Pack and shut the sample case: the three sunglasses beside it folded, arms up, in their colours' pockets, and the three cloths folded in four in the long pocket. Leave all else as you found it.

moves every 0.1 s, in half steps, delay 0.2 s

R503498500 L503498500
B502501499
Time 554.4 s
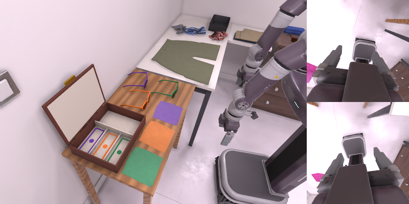C545 R630665444501600500519500598094e653542447 L590677377501600500519500598094e620557371

B509504497
B518508495
B527511493
R493502498 B535515490
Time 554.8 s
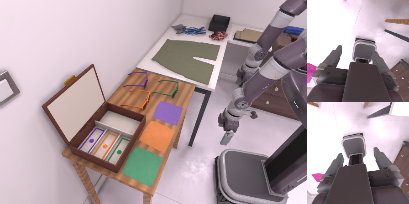C545 R629665444501600500519500598094e652542447 L589677377500600500520500598094e619557371

B543518487
B550521485
L499500498 B556523484
B560525483
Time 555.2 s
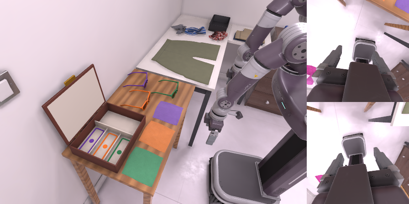C545 R613665443501600500523500597094e638542445 L571677377501600500523500597094e603558370

B564526481
B566527481
B567527481
B566527481
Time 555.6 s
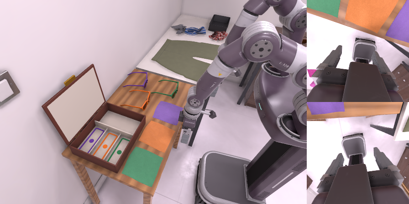C545 R588665443501600500528500596094e614542443 L543677379501600500528500596094e575558370

B564526481
B561525482
B557524483
B552522485
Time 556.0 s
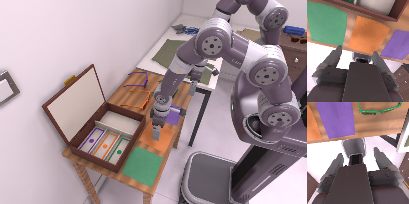C545 R561665444501600500533500594094e587542443 L513678383501600500533500594094e545557372

B545519487
B538515489
B530512491
B521509494
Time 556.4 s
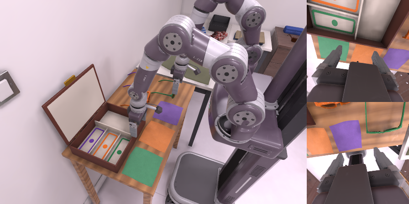C545 R541665445501600500537500593094e566542443 L490678386501600500537500593094e520557374

B511505496
hold
hold
hold
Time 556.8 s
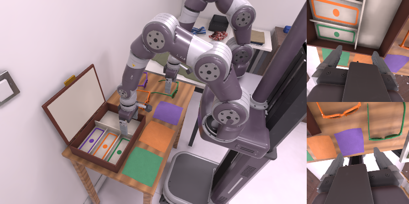C545 R533665446501600500538500592094e557542444 L481678388501600500539500592094e510557376

hold
hold
hold
hold
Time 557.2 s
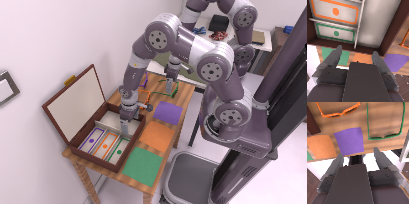C545 R534665446501600500538500592094e557542444 L482677388501600500539500592094e510557376

hold
hold
hold
R504502505500506500497
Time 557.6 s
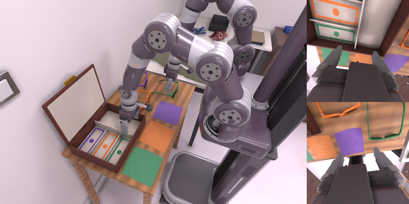C545 R534665446501600500538500592094e557542444 L482677388501600500539500592094e510557376

R507506512500514500500
R513510520500524500495
R515514526500530500490
R516514528500532500500
